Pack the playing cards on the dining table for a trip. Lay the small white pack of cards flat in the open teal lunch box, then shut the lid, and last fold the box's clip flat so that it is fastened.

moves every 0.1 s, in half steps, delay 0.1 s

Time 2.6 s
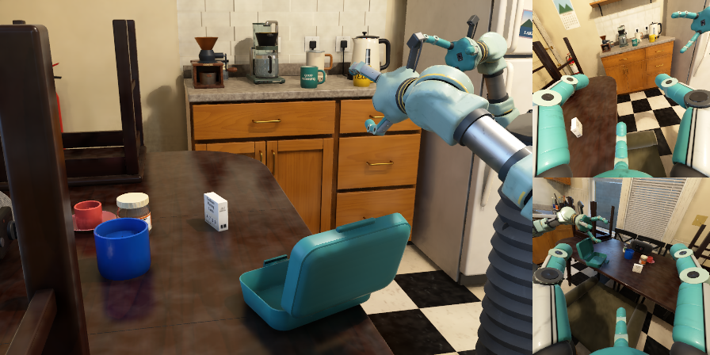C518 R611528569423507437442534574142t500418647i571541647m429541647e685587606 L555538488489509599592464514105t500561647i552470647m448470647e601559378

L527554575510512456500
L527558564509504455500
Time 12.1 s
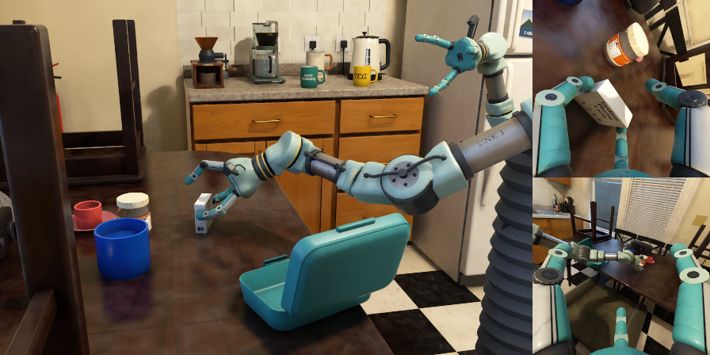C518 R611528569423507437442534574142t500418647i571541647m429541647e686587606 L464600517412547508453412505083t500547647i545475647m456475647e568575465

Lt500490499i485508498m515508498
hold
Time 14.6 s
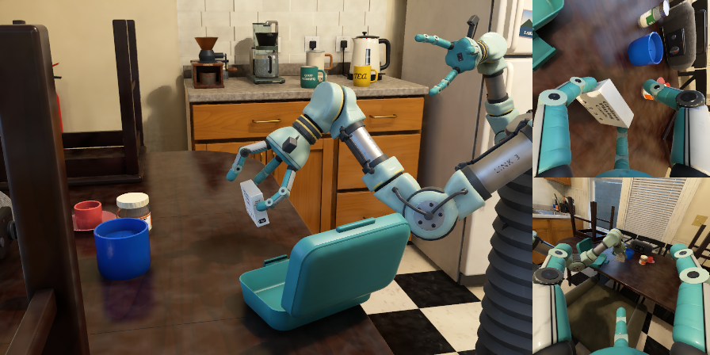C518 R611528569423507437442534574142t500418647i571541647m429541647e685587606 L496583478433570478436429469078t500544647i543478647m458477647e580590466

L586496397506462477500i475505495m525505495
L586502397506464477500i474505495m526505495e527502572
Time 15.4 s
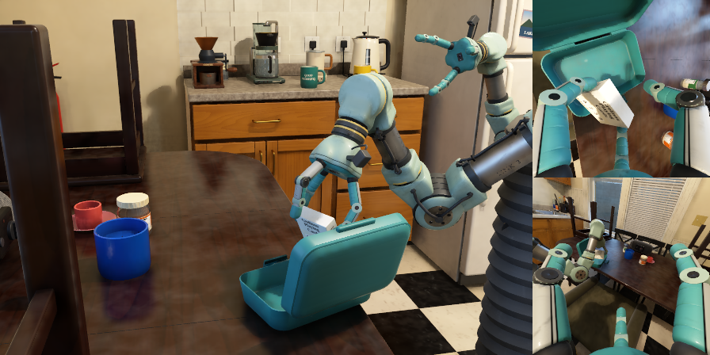C518 R611528569423507437442534574142t500418647i571541647m429541647e685587606 L523586446461585464440447440077t500544647i543478647m458477647e587589485

Li468505493m531506493
hold
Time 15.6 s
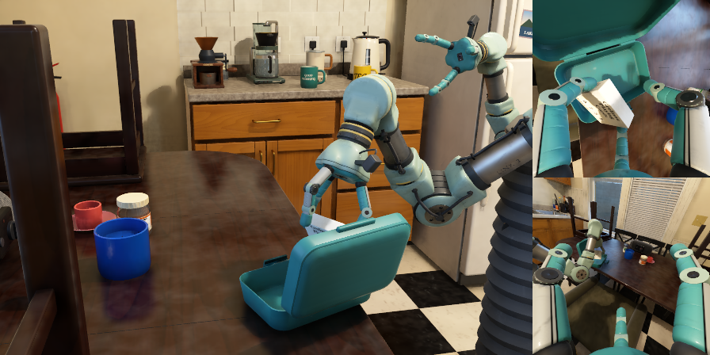C518 R611528569423507437442534574142t500418647i571541647m429541647e685587606 L525587444464586464441449438077t500544647i543478647m458478647e587589486

Li467505492m532506492
Li466506492m533506492
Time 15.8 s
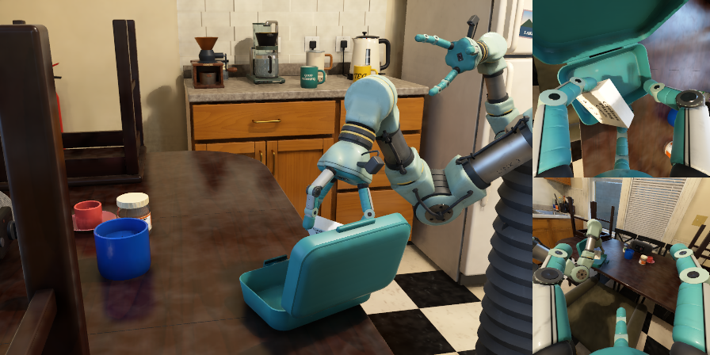C518 R611528569423507437442534574142t500418647i571541647m429541647e685587606 L526587443464586463441449438077t500544647i543478647m458478647e587589486

Li465506491
L501500499m534506492
L503516497i464506490m535506491
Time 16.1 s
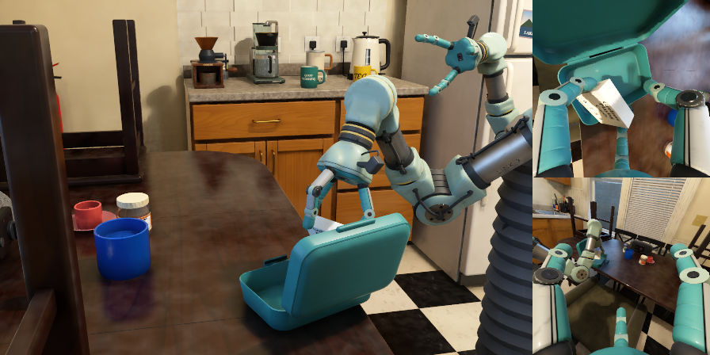C518 R611528569423507437442534574142t500418647i571541647m429541647e685587606 L526587443464586463441449438077t500544647i542478647m458478647e588589486

L503536497500498500500e521520496
L501552496i463506490m536506491e528530492
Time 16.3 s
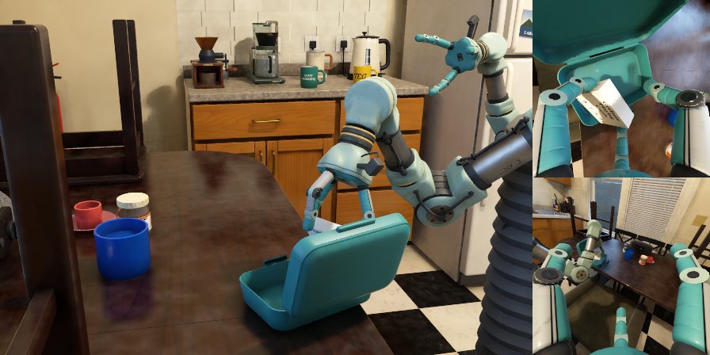C518 R611528569423507437442534574142t500418647i571541647m429541647e685587606 L526589443464586463441449438077t500544647i542478647m458478647e589590485

L500558497499498499500i462506489m537506490
L500554497
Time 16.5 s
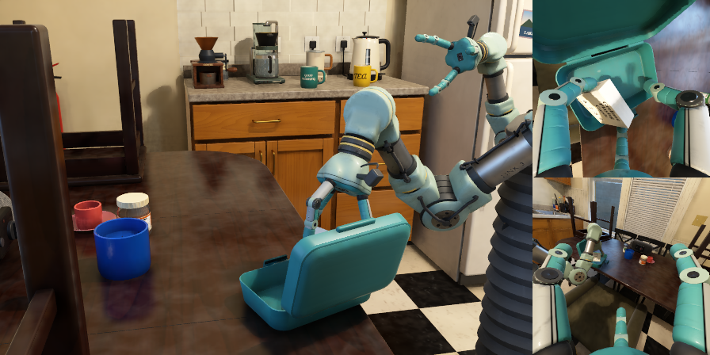C518 R611528569423507437442534574142t500418647i571541647m429541647e685587606 L525595443465586463441449438077t500544647i542478647m458477647e592593485

L500544497i461506489m538507490
L494532489i460506488m539507489
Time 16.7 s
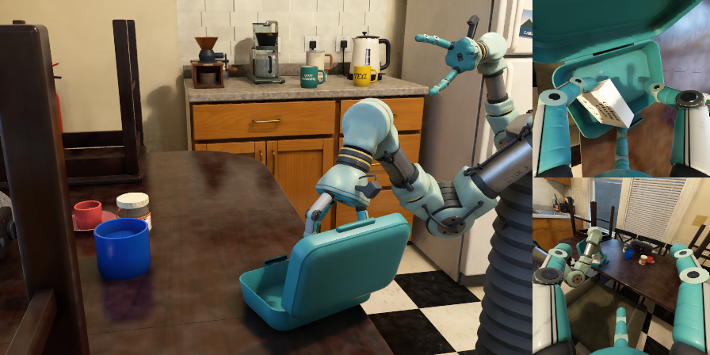C518 R611528569423507437442534574142t500418647i571541647m429541647e685587606 L525599443465586462441449438077t500544647i542478647m458478647e594596483

L487522482
L482520476i459506488m540507489
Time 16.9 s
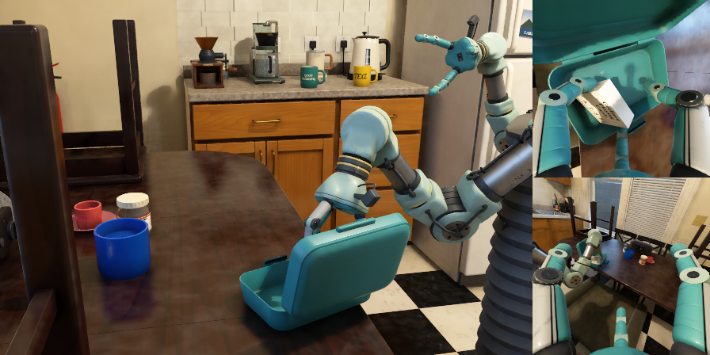C518 R611528569423507437442534574142t500418647i571541647m429541647e685587606 L524601442465586462441448438077t500544647i542478647m458478647e595597481

L480522477i458506487m541507488
L482528479
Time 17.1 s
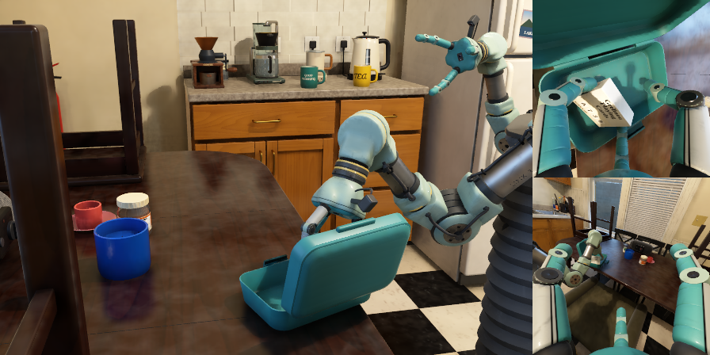C518 R611528569423507437442534574142t500418647i571541647m429541647e685587606 L523603440465586462441449438077t500544647i542478647m458478647e594597478

L483532480i457506487m542507488
L487532484i457506486m542507487
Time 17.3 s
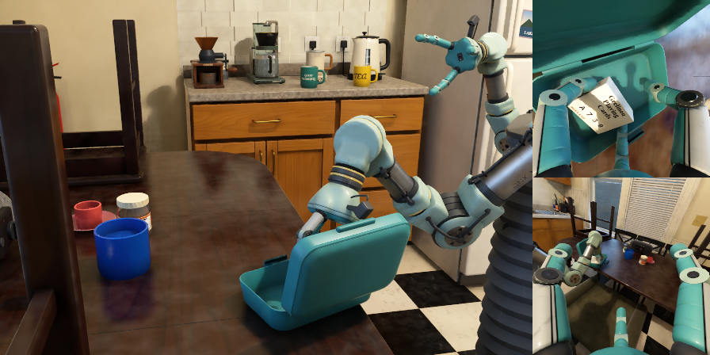C518 R611528569423507437442534574142t500418647i571541647m429541647e685587606 L521606438465586462441449438077t500544647i542477647m458478647e594599476

L490528487i457507486m543507487
L494518492i457508486
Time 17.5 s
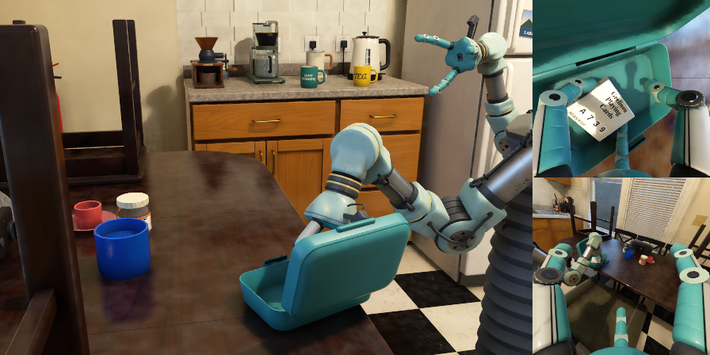C518 R611528569423507437442534574142t500418647i571541647m429541647e685587606 L520608437465586462441449438076t500544647i541477647m458478647e594600474

Lt500506500i461505488m539504489
L500502497t500511500i465502491m534500491
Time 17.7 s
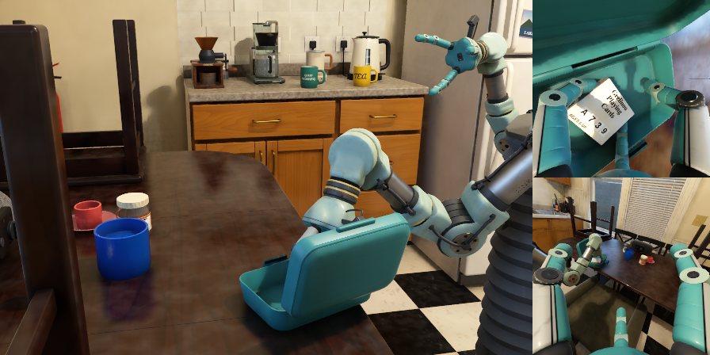C518 R611528569423507437442534574142t500418647i571541647m429541647e685587606 L519610436465586462441449438077t500546647i541477646m459478647e595600473

Li467501492m533499492
Li468500492m532498492
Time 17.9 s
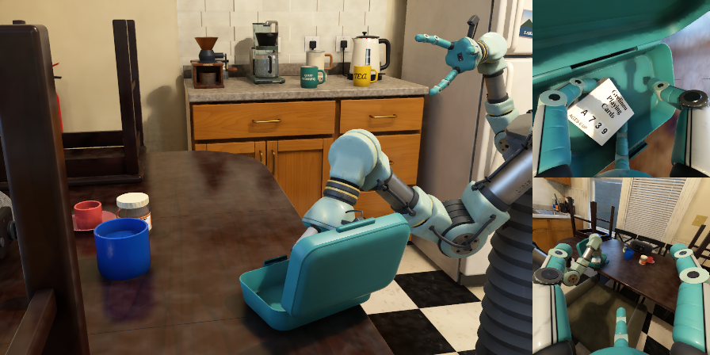C518 R611528569423507437442534574142t500418647i571541647m429541647e685587606 L519610436465586462441449438084t500554647i541476646m458477647e595600473

Li469500493m532498493
Li469500493m531498493
Li470500494m530497494
Li471499494m529497494
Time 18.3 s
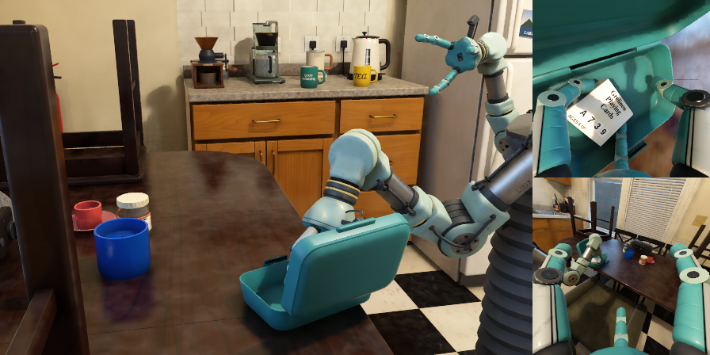C518 R611528569423507437442534574142t500418647i571541647m429541647e685587606 L519610436465586462441449438086t500555647i542474646m457475646e595600473

Li473499495
Li474499495m528497495
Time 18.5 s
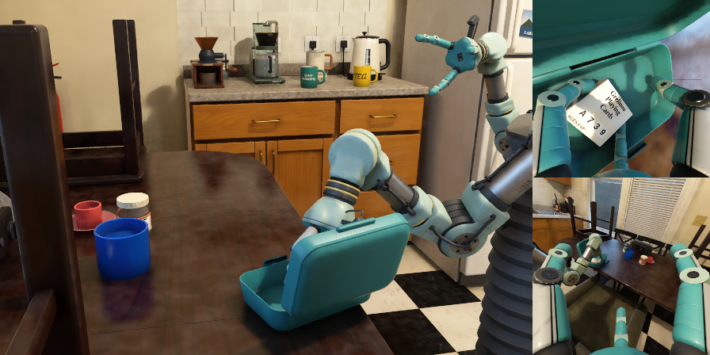C518 R611528569423507437442534574142t500418647i571541647m429541647e685587606 L519609436465586462441449438088t500555647i542473646m457473646e595600473

Li475499496m527497496
Li476499496m525497496
Li477499497m524497496
Li478499497m523497496
Li479499497m522497497
Li480499497m521497497
Li481499498m520497498
Li482498498m519497498
Li483498498m518497498
Li484498498m517497498
Li485498499m516497498
Li486498499m515497499
Li487498499m514497499
Li488498499m513497499
Li489498499m512497499
Li490498500m511497499
Li491498500m510497499
Li492498500m509497499
Li492498500m508497500
Li493498500m507497500
Li494498500m506497500
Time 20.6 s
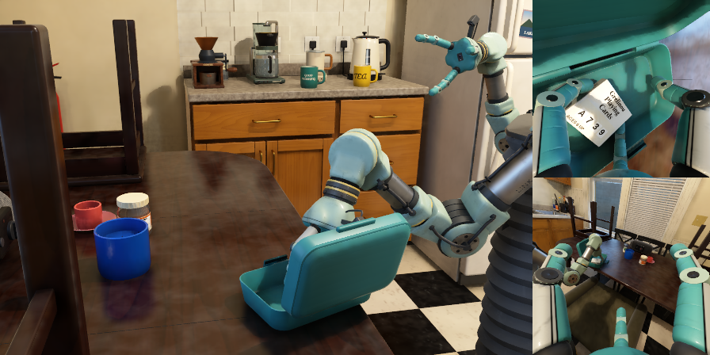C518 R611528569423507437442534574142t500418647i571541647m429541647e685587606 L519610436465586462441449438090t500555647i543472647m456472647e595600473

Li495499500m506498500
Li496499500m505498500
Li497499500m504498500
Li498499500m503498500
Li499499500
Li499499499m502498499
Li500500499m501498499
Li500500499m500498500
Li501500500m499498500
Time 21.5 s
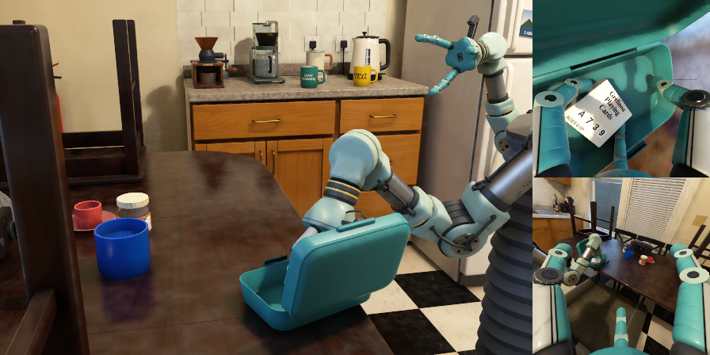C518 R611528569423507437442534574142t500418647i571541647m429541647e685587606 L519610436465586463441449438091t500555647i546471646m456472646e595600472

Lm498499500
L503488500t500501500i502500501m497498500
L503466500m496498500
L503438497i502500500m496498500
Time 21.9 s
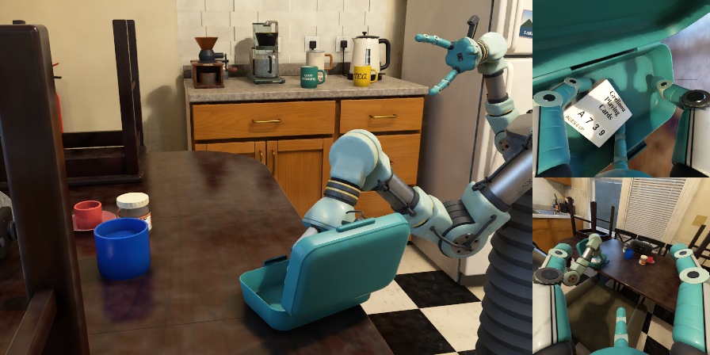C518 R611528569423507437442534574142t500418647i571541647m429541647e685587606 L520609436465586462441449438093t500555647i547471647m455471647e594600473

L506414494500502500500i501501500m497500500
L510394490499506501500m498501500
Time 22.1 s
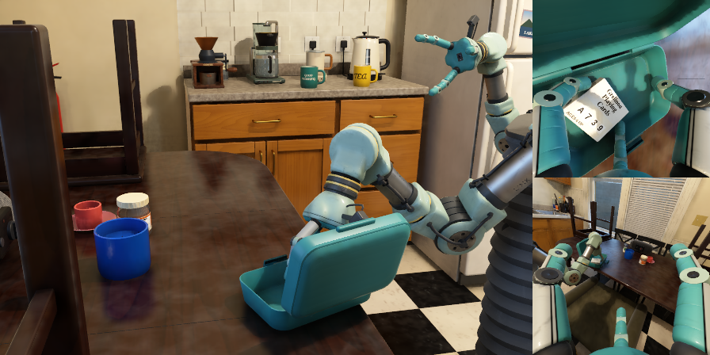C518 R611528569423507437442534574142t500418647i571541647m429541647e685587606 L519604436465586462441449438096t500556647i548471647m453470647e591596476

L514376486497512503500m499502500
L520366480494516506500
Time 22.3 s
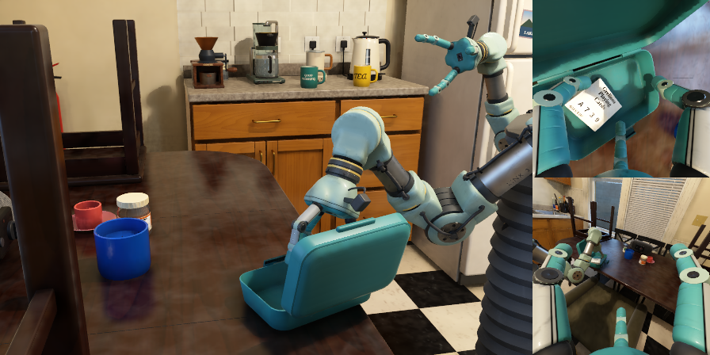C518 R611528569423507437442534574142t500418647i571541647m429541647e685587606 L520595435464586463440448439096t500556647i548472647m452471647e586591478

L523362477494520506500e438412542
L533368468496522507500e439402547
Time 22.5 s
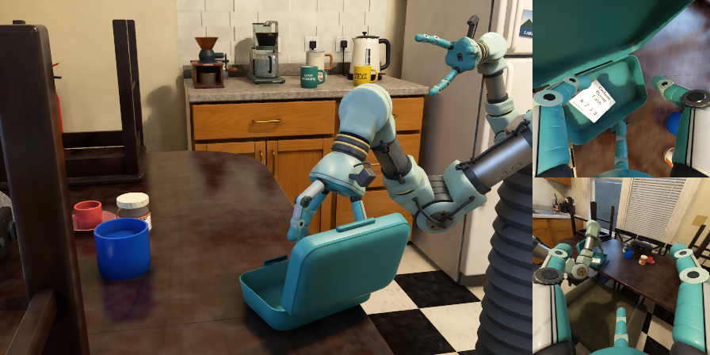C518 R611528569423507437442534574142t500418647i571541647m429541647e685587606 L522583434460584464438446443096t500556647i548472647m451472647e581585481

L545378455496522507500e441400537
L562412438493522507500e452428508
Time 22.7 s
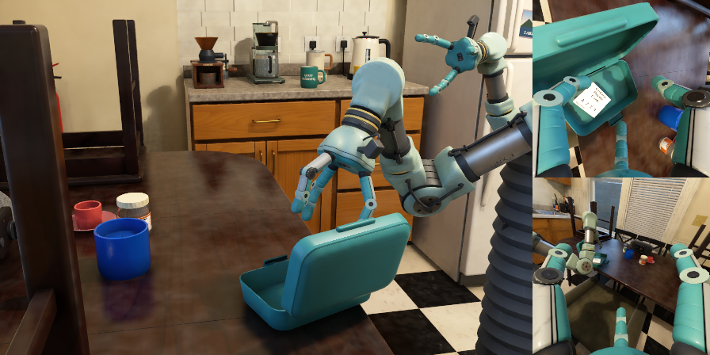C518 R611528569423507437442534574142t500418647i571541647m429541647e685587606 L524572431456583466435444448096t500556647i548472647m451472647e575576485

L575458419493520507500
L564512422489516508500
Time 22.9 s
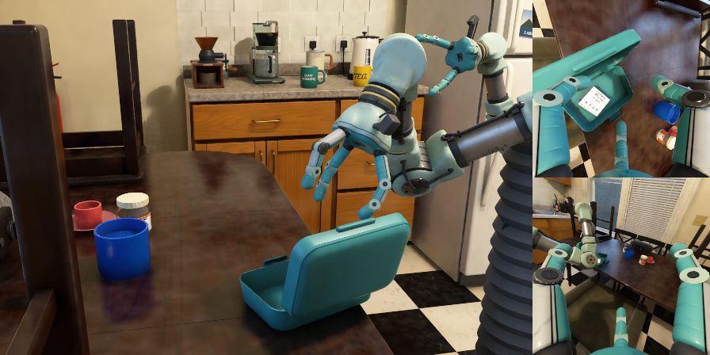C518 R611528569423507437442534574142t500418647i571541647m429541647e685587606 L529564426452581467433442454096t500556647i548472647m451472647e572571485

L531552441483512514500
L499568470480506514500
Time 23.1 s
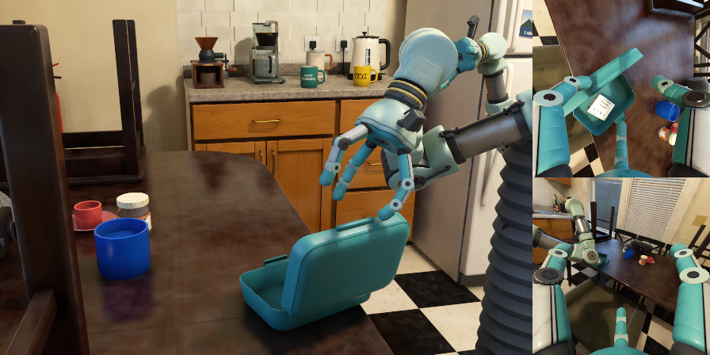C518 R611528569423507437442534574142t500418647i571541647m429541647e685587606 L535566419448579467433439459096t500556647i548472647m451472647e573576481

L476560496479502513500
L467538518482502507500
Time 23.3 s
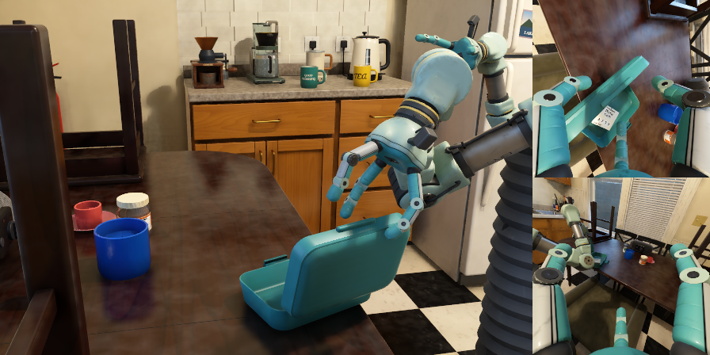C518 R611528569423507437442534574142t500418647i571541647m429541647e685587606 L534572417444574463435433464096t500556647i548472647m451472647e581587476

L465514535484502501500
L463494548484500496500
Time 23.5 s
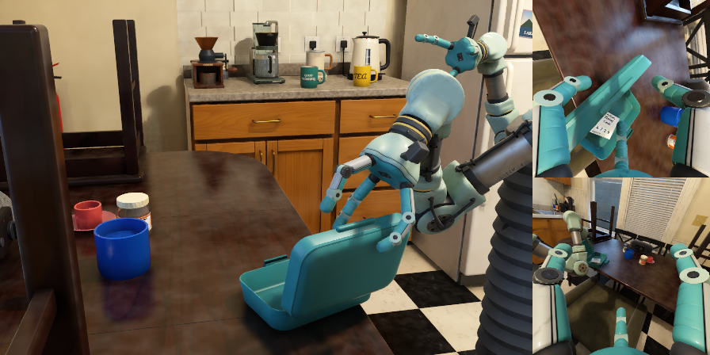C518 R611528569423507437442534574142t500418647i571541647m429541647e685587606 L531575418443571459436430468096t500556647i548472647m451472647e585592474

L460486554484500490500
L459488555480500486500
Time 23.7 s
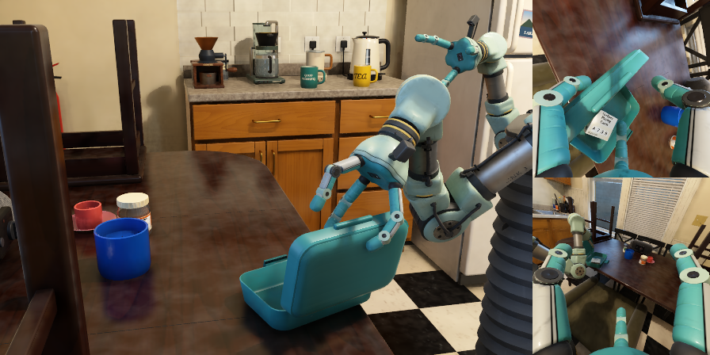C518 R611528569423507437442534574142t500418647i571541647m429541647e685587606 L527575423444570456435430471096t500556647i548472647m451472647e586593475

L456494552479500482500
L455500545475498477500
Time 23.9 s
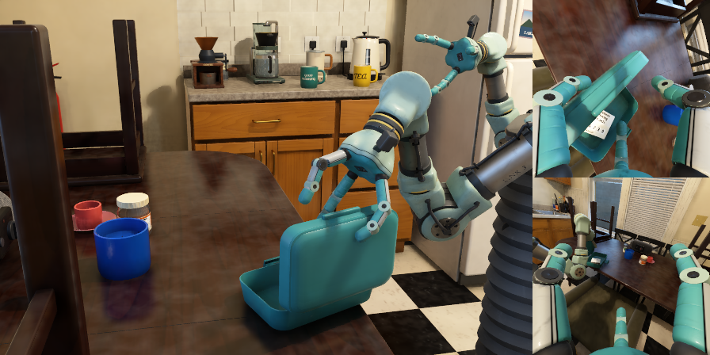C518 R611528569423507437442534574142t500418647i571541647m429541647e685587606 L524574427447570452432432475096t500556647i548472647m451472647e585592475

L450506538470496473500
L452512534466498469500
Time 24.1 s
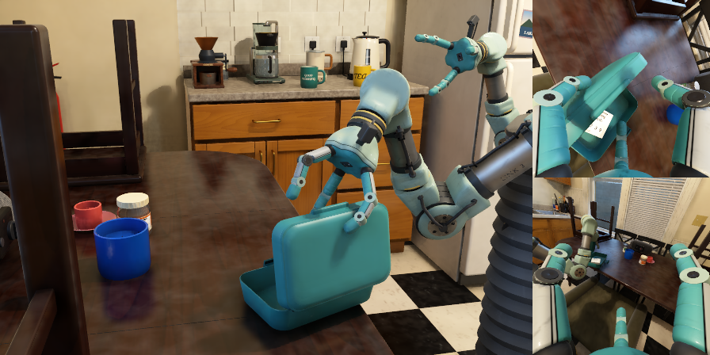C518 R611528569423507437442534574142t500418647i571541647m429541647e685587606 L520574431453570446427435480096t500556647i548472647m451472647e584591475

L458520534465500467500
L463524534466500466500
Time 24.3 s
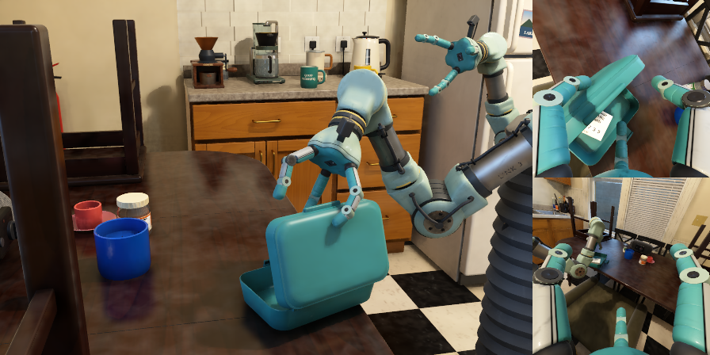C518 R611528569423507437442534574142t500418647i571541647m429541647e685587606 L515576434460568439421440485096t500556647i548472647m451472647e582590474

L467528535466502466500
L470532535466502466500
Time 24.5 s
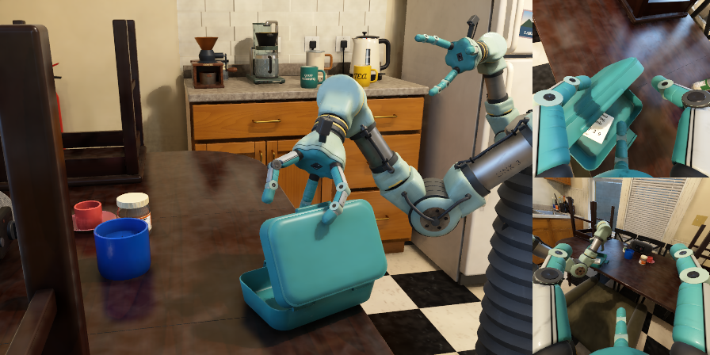C518 R611528569423507437442534574142t500418647i571541647m429541647e685587606 L512578437467565432415448491096t500556647i548472647m451472647e581588474

L473538535466502466500
L477540531470502467500m501500500
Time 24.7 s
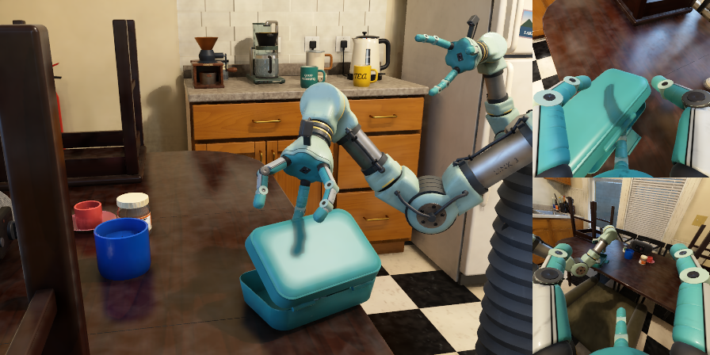C518 R611528569423507437442534574142t500418647i571541647m429541647e685587606 L510581440473561426410456496096t500556647i548472647m451472647e580587474

L480542525473502470500
L482538524479502476500
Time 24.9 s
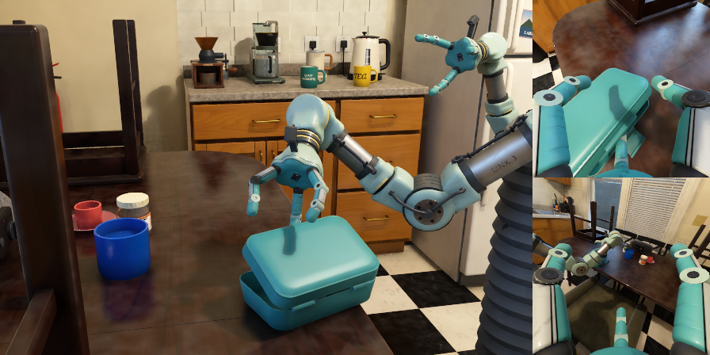C518 R611528569423507437442534574142t500418647i571541647m429541647e685587606 L508585442479556420406465500096t500556647i548472647m451472647e579586475

L483534525484502482500
L482524530492502489500
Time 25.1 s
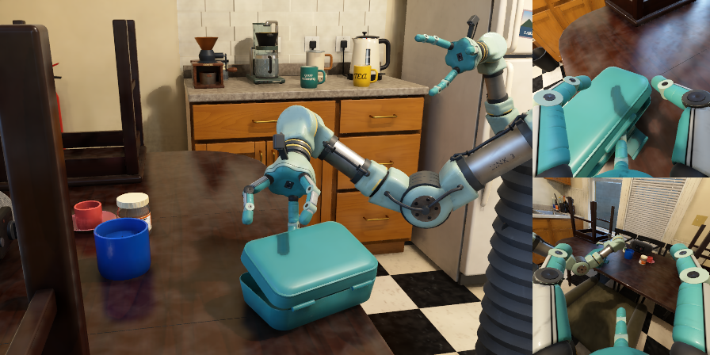C518 R611528569423507437442534574142t500418647i571541647m429541647e685587606 L506588444483552417404473503096t500556647i548472647m451472647e578585476

L480516534
L477508540499500499500
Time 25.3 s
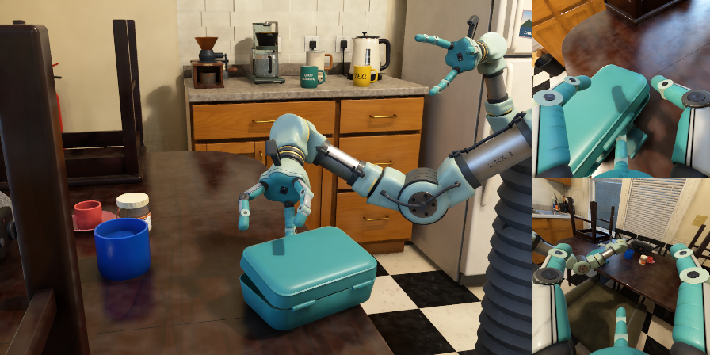C518 R611528569423507437442534574142t500418647i571541647m429541647e685587606 L504590447484551415403476504096t500556647i548472647m451472647e577583477

L473504549m501500500
L472512557500500500500
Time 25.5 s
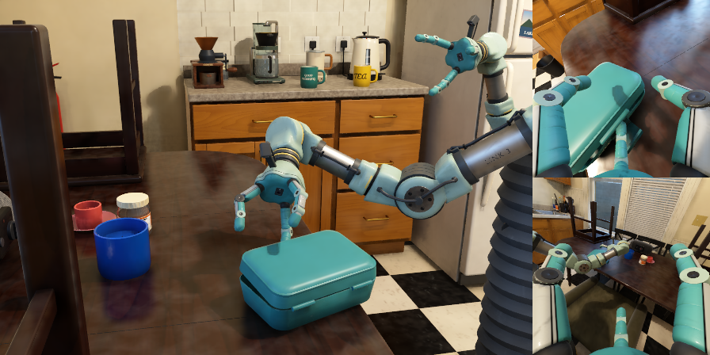C518 R611528569423507437442534574142t500418647i571541647m429541647e685587606 L502591450484550415403476504096t500556647i548472647m451472647e576579480

L473524561
L479536549
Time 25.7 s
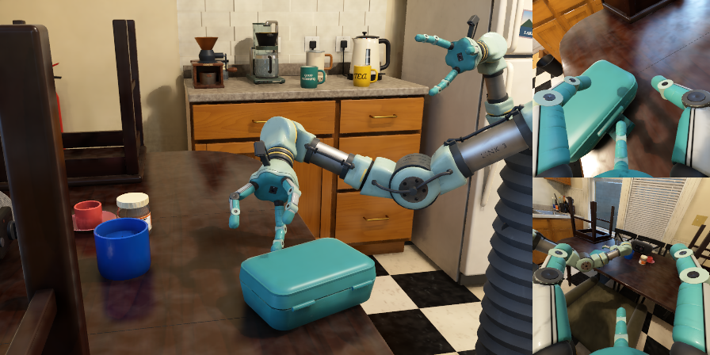C518 R611528569423507437442534574142t500418647i571541647m429541647e685587606 L500592455485550415403476504096t500556647i548472647m451472647e574575483

L489542531
L497536514
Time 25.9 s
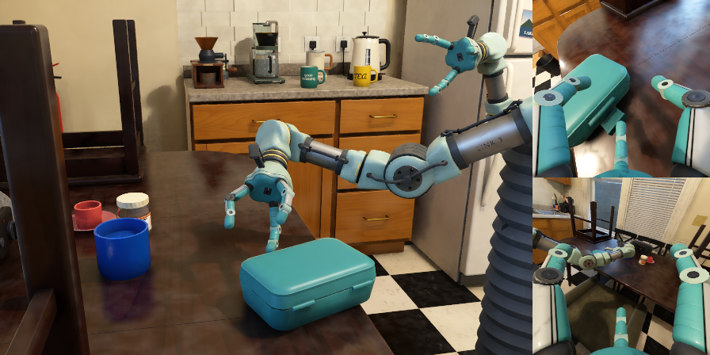C518 R611528569423507437442534574142t500418647i571541647m429541647e685587606 L497596460485550415403477504096t500556647i548472647m452472647e572571485

hold
L503506500
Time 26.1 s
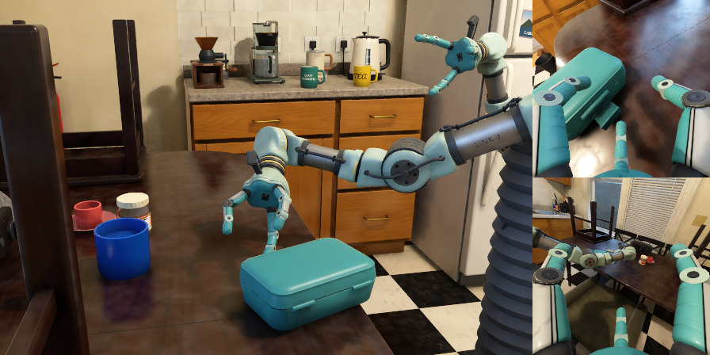C518 R611528569423507437442534574142t500418647i571541647m429541647e685587606 L497599461485550415403477504096t500556647i548472647m452472647e572571485

L503500497
hold
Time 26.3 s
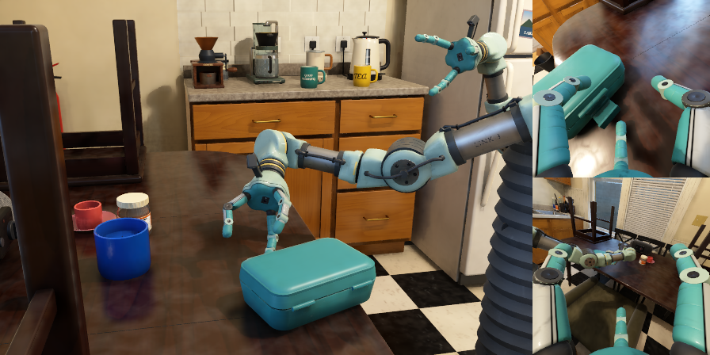C518 R611528569423507437442534574142t500418647i571541647m429541647e685587606 L497600461485550415403476504096t500556647i548472647m452472647e572571485

hold
hold
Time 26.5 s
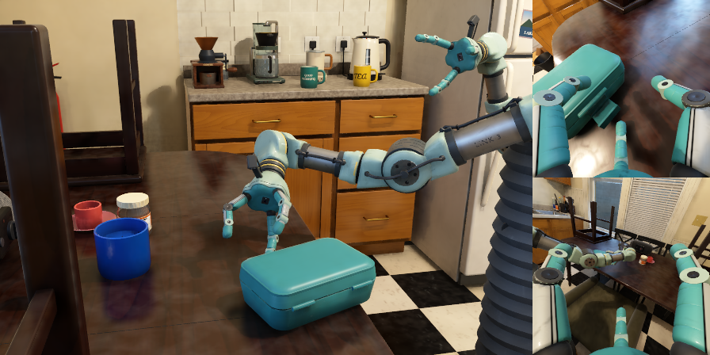C518 R611528569423507437442534574142t500418647i571541647m429541647e685587606 L497600461484550415403476504096t500556647i548472647m452472647e572571485

hold
L507508493
L511518489501502501500
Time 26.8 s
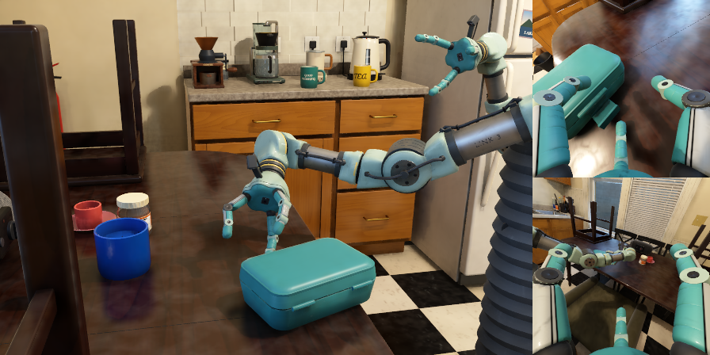C518 R611528569423507437442534574142t500418647i571541647m429541647e685587606 L497600461484550415403476504096t500556647i548472647m452472647e572572484

L516518482
L517508477
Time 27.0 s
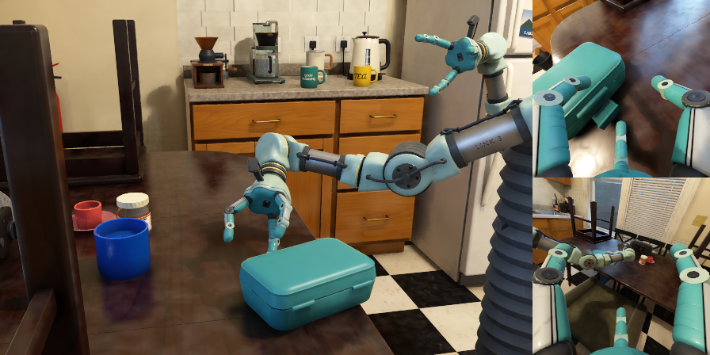C518 R611528569423507437442534574142t500418647i571541647m429541647e685587606 L498603460484551415403476504096t500556647i548472647m452472647e574575483

L517496477503500503500
L516490479507498507500
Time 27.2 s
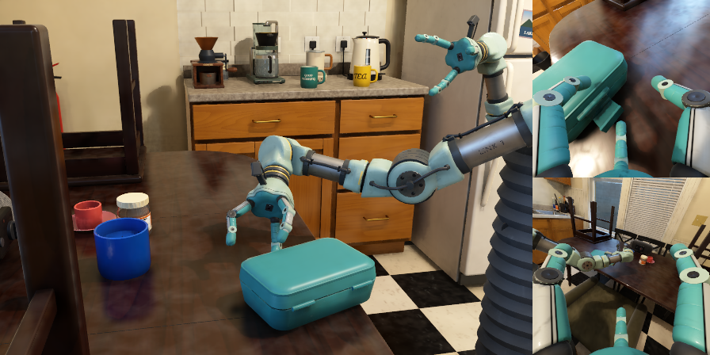C518 R611528569423507437442534574142t500418647i571541647m429541647e685587606 L499603458483551416403476505096t500556647i548472647m452472647e575578482

L514484483516496513500
L514478483523494520500
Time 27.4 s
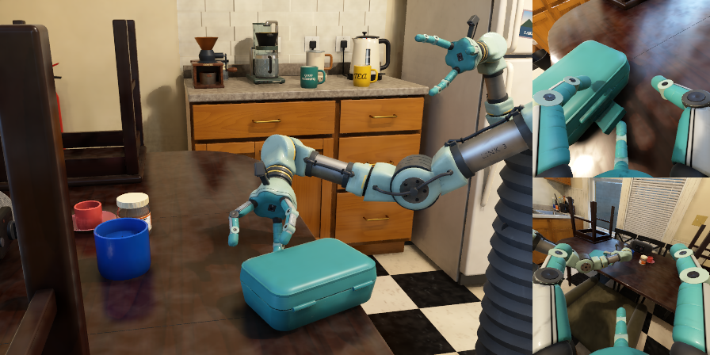C518 R611528569423507437442534574142t500418647i571541647m429541647e685587606 L500602456482553417404472503096t500556647i548472647m451472646e577580481

L516476484528494523500
L517478483533492527500
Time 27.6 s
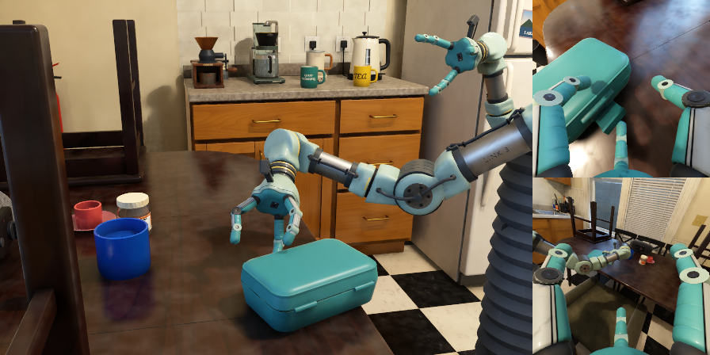C518 R611528569423507437442534574142t500418647i571541647m429541647e685587606 L501600455480559422406466498096t500556647i548472647m451472646e579583481

L517480480533492527500
L518480479534492528500
